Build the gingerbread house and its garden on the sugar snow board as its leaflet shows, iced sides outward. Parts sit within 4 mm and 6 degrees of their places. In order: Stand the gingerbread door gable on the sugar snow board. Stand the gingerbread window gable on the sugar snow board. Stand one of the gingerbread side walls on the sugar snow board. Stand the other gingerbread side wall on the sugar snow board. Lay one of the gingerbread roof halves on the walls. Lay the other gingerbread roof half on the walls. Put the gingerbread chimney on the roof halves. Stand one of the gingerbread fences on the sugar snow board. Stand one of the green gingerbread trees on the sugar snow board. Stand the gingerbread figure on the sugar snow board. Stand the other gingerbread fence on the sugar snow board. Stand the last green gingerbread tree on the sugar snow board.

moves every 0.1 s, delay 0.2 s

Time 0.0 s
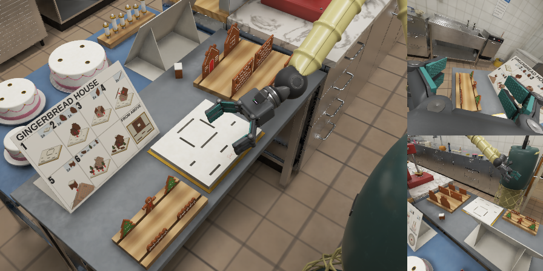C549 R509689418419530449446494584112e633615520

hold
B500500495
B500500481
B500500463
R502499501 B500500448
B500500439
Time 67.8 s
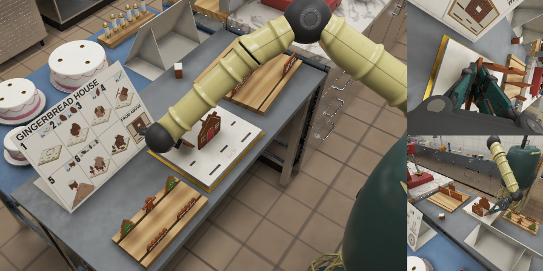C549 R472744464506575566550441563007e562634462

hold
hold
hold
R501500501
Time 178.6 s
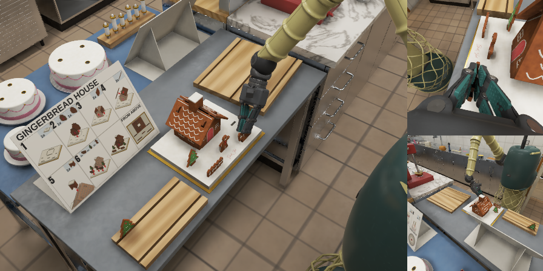C549 R534752479473577442423518561007e607605487

R503503498505500507500
R503504498505500506500
R502504498504500504500
R501503499
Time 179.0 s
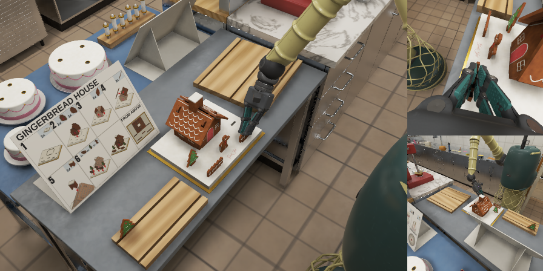C549 R535753478464578449422504562007e615604492

R500502499500500501500
R500501500
hold
hold
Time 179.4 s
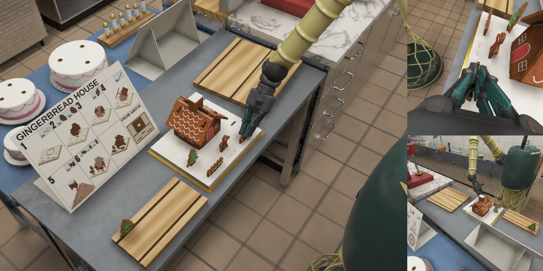C549 R535754478462578451422501562007e618605495

R500500499500500500517
hold
hold
hold
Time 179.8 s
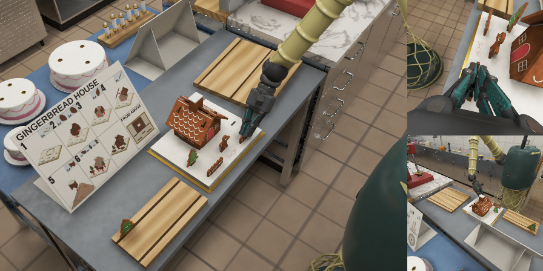C549 R535755478462578451421501562012e618606495

hold
hold
R502495503
R505489506
R508481509
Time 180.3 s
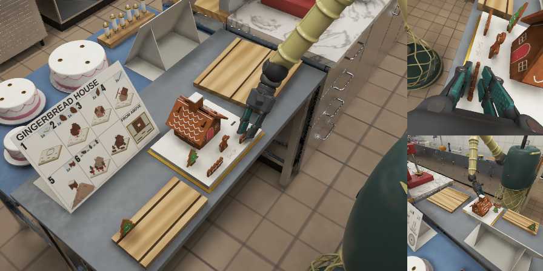C549 R535755478462578451421501562024e618606495

R507477509
R497477500
R485478488
R471479474
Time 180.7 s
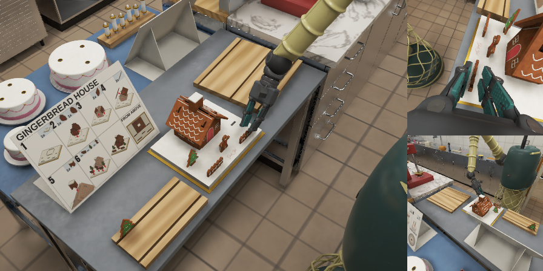C549 R538747481461578451422500562024e622601492

R461480464e475489471
R456483460499500500500e472493472
R455486459499500501500e473497475
R455488458
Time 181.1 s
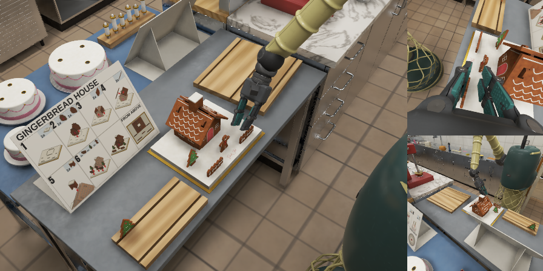C549 R527738472462578451421501562024e616595482

R455489457499500502500
R455491457
R454493458498501501500
R453494457498501501500
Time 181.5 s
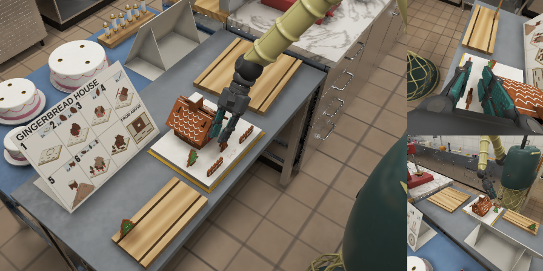C549 R508733453461577450421501562024e604594470

R453495457
R454496457499500502500
R454498457e470512475
R454501457498500502500e470516479
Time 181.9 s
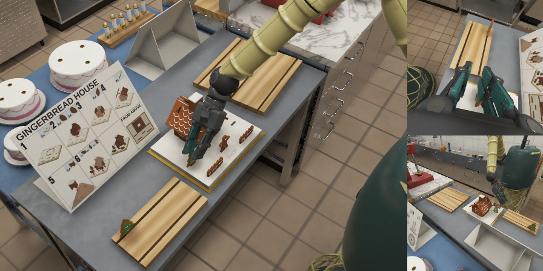C549 R488730435461576449421501562024e591597458

R454503457e473522491
R454507457499501502500e474528501
R456512460499501502500e472532504
R461518463e472535505
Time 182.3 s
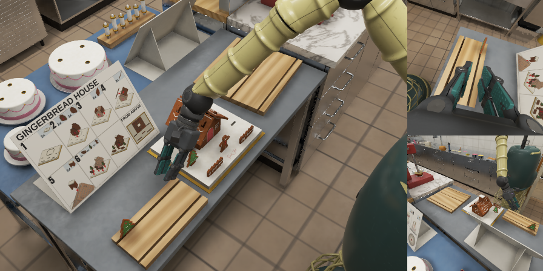C549 R466731413460575447421501562024e576607448

R468523468e474536507
R478521478e481532510
R487516487e488524511
R494508495e495514511
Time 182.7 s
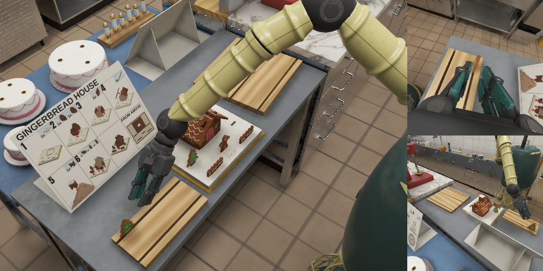C549 R452738399460574447421501562024e566617448

Re499507509
hold
hold
R500500499
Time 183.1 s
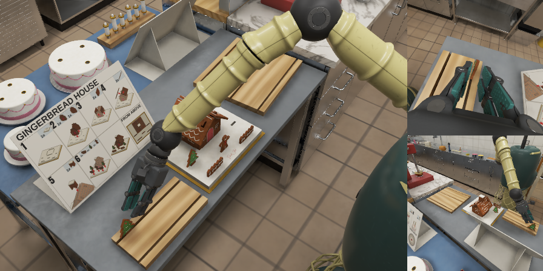C549 R449742396459574447421501562024e563624452

hold
hold
hold
Re500503506
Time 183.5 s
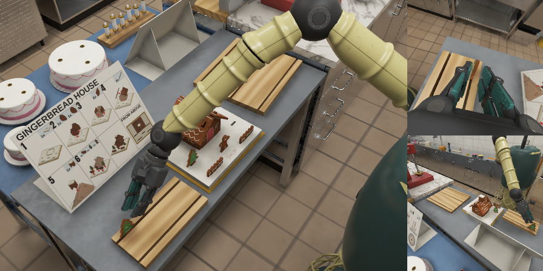C549 R449742395458574447422501562024e563624452

Re501507514
Re502510519
Re503511520
Re503512519
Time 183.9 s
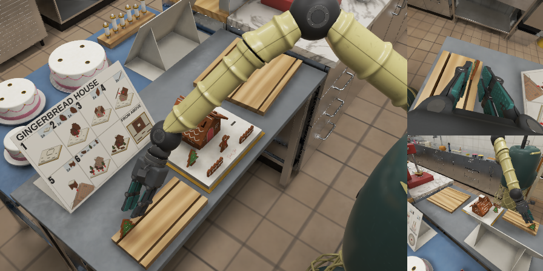C549 R449742395459574447422501562024e563626455

Re503512518
Re502512518
Re502512517
Re502513517
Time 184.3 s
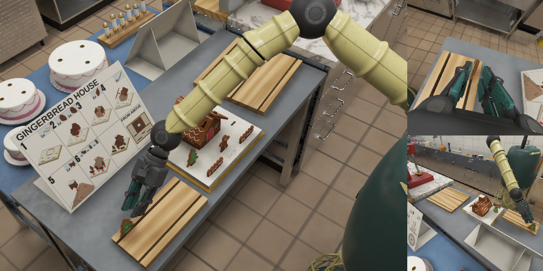C549 R449742395458574447422501562024e564631463

Re502514516
Re503514516
Re503515516
Re502516516
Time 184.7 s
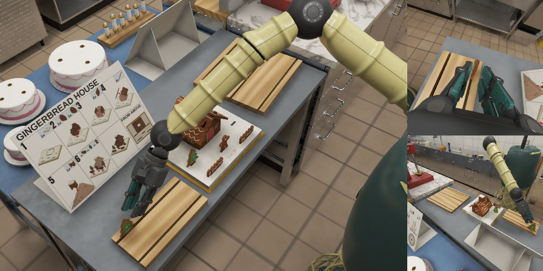C549 R449742395458574447422501562024e565636470

Re501515514
R498502498
R496506494
R493512489
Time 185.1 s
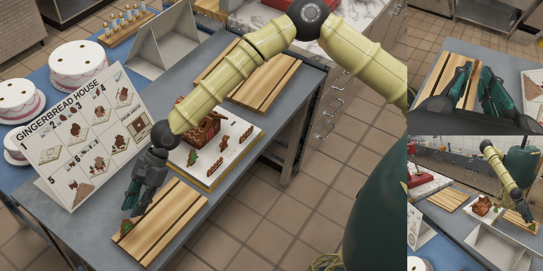C549 R449742395458574447422501562024e566642476

R490517487
R489520487
R490518487
R493512491
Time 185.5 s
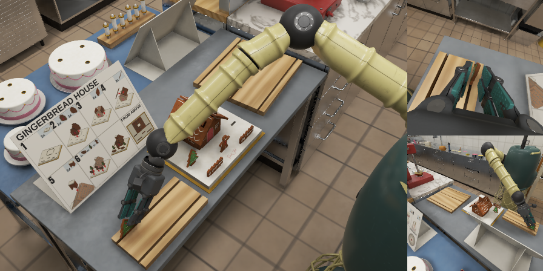C549 R445748391459574447421501562024e562646473

R496507495
R498503499
R500501499
R500500499500500500484
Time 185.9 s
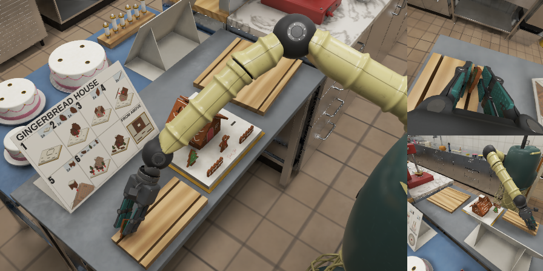C549 R443753388459574447422501562024e558651469

hold
R500500500
hold
hold
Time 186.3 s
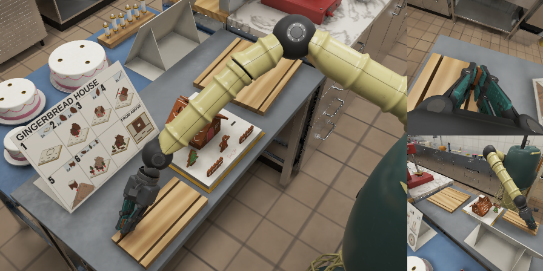C549 R443753387459574447422501562007e558651469

hold
R500494500
R501486500
R503475500e508485503
R509469500
R523467503
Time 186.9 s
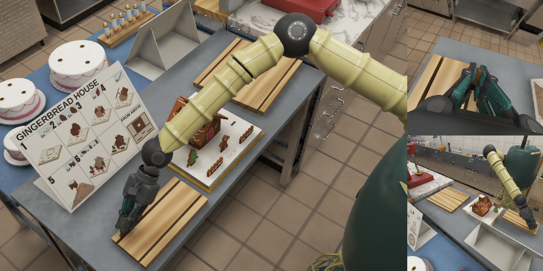C549 R443751387459574447422501562007e559649469

R538469504501500501500
R550475508
R557482510502500501500
R560489514504500502500e539457510
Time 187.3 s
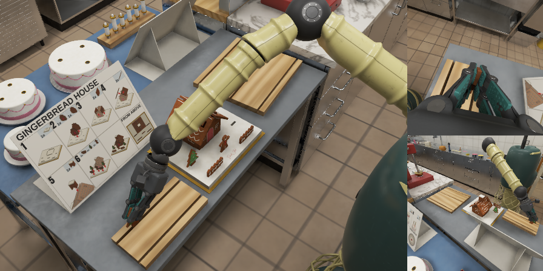C549 R452737389458574448422500562007e567635472

R559492517505500502500e539458506
R559495521506500502500e539460504
R557497525506500502500
R555499529506500502500
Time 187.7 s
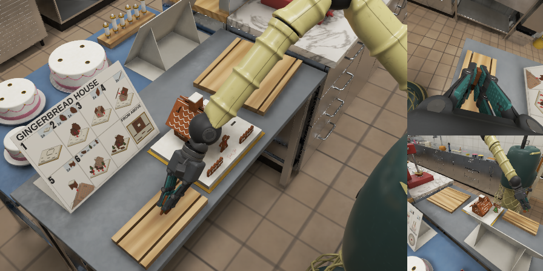C549 R477731395455575451422494563007e583616476

R553500534507500502500
R551500538507500502500
R548501540507500502500
R544503544507501503500
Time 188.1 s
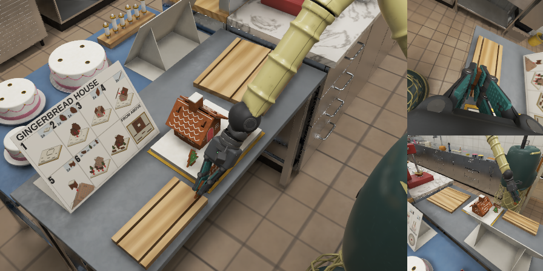C549 R500730407451577459423485562007e601601477

R541504548506501503500
R537505551506501502500
R533506554507500502500
R527507556507500502500
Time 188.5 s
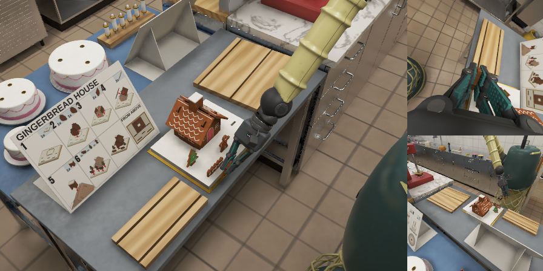C549 R519731426446577466425475561007e618594482

R522508558507501502500
R515509561506501502500
R508510563506501502500
R501513564505501502500
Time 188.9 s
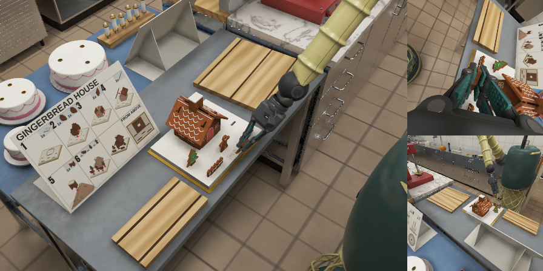C549 R531733449443578473427467559007e635595492

R496515561504501501500
R492517555e518536534
R490517546e514537532
R493518531501500500500
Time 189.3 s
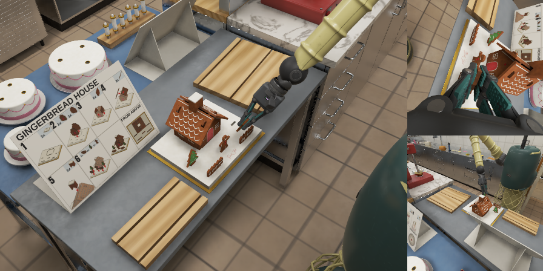C549 R532739476440577479428461558007e646605506

R495515516
R497509505
hold
R500500500
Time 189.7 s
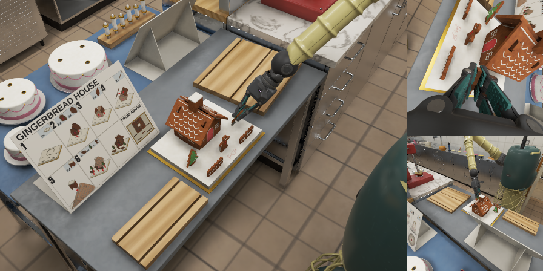C549 R529746490441578479428460557007e649618516

hold
hold
hold
hold
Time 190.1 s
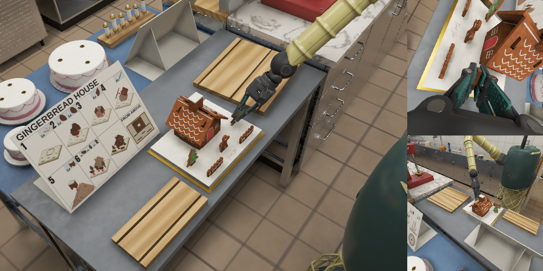C549 R529747491440578480428460557007e649619516

hold
R500501499
R499503499
R498505499
R498506500
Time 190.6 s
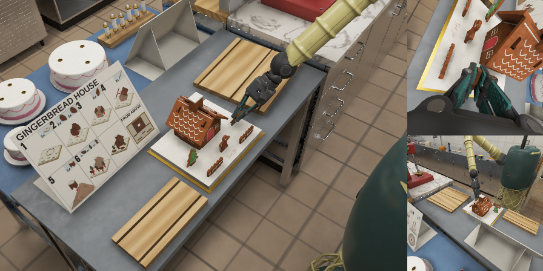C549 R529747490440578480428460557007e648618516

R499505500
R500503499
R500501499498499501500
R501501500495497504500
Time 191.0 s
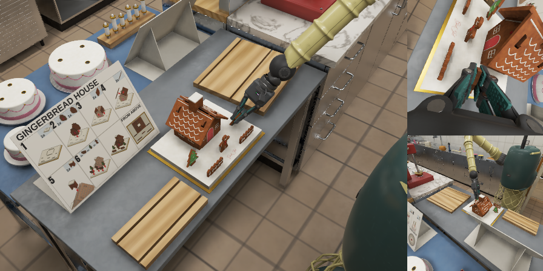C549 R528749490440578480428460557007e646619517

R502501503493496506500
R504501506492496507500
R504500505493496506500
R504500502495497504500
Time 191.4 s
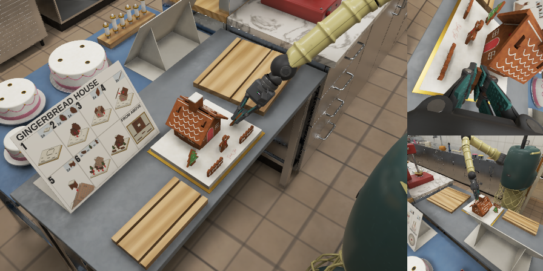C549 R528750491437573472428460557007e656632525

R502500500497499501500
R500500500497500498500
R498500500496500495500e502511504
R498500502494500494500
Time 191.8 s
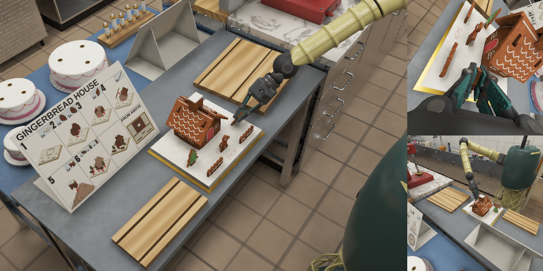C549 R530750492436568465428461557007e668648533

R497500503494500493500
R496500503494500493500
R495501503494500493500
R495502503494500493500
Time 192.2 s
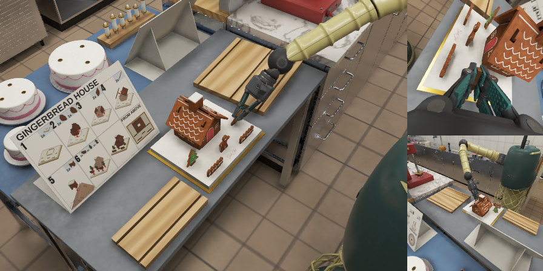C549 R529750493442571459425473560007e667653534

R496503503494500492500
R496504503494500493500
R496504503495500493500
R496504502495500494500
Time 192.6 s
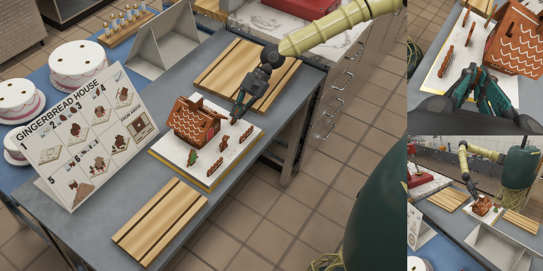C549 R527750494450573453422487562007e664655535

R497504502496500494500
R497504502496500495500
R498503501498500497500
R499503500
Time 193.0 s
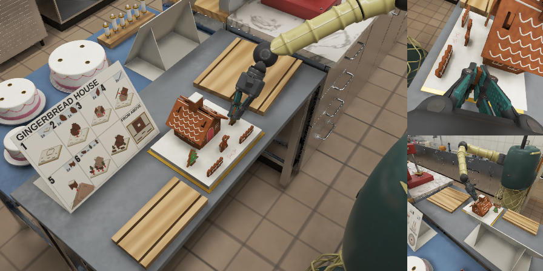C549 R526752495457573448422498562007e659657535

R500502500500500499500
hold
hold
hold
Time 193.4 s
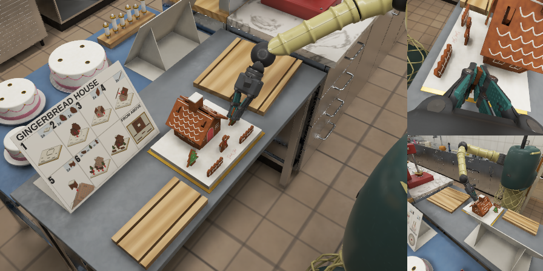C549 R525753496458574447422501562007e657658535

R500499500500500500517
hold
hold
R500500499
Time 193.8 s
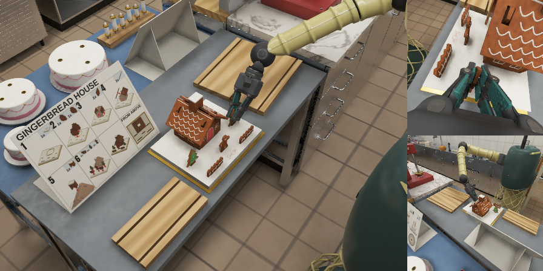C549 R525753496458574446422501562021e657658535

hold
hold
R502495503
R506489507
R512479514e519494499
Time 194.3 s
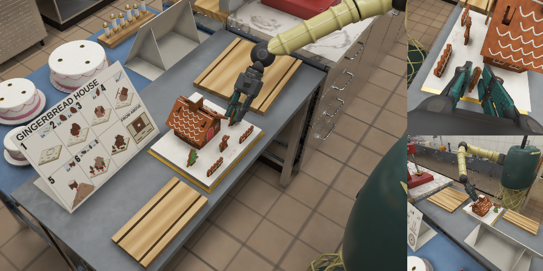C549 R525753496458574446422501562024e657658535

R516470519500500500536e525491498
R516462520e527489497
R513459516e523485495
R508456510e517484494
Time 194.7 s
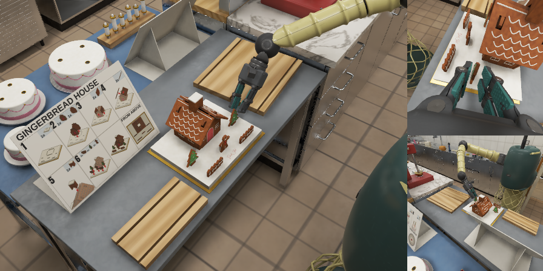C549 R530744501458573447422501562027e665655535

R504455504e512483494
R501464501
R500475501
R500488500
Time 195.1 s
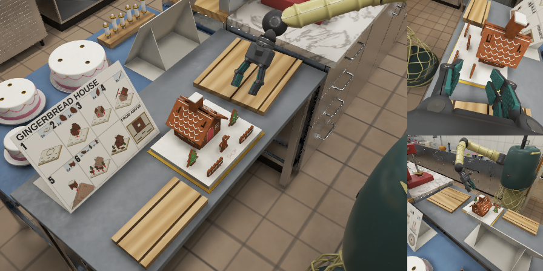C549 R534726506458574447422501562060e673648533

R500496500
hold
hold
hold
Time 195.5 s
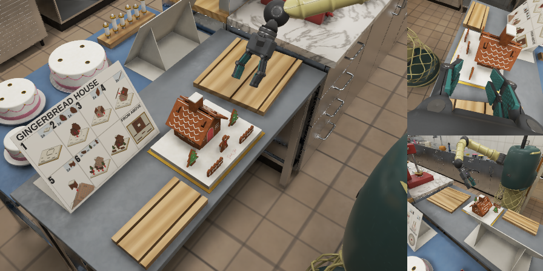C549 R534719507458574447422501562060e674645532

hold
hold
R499499499
hold
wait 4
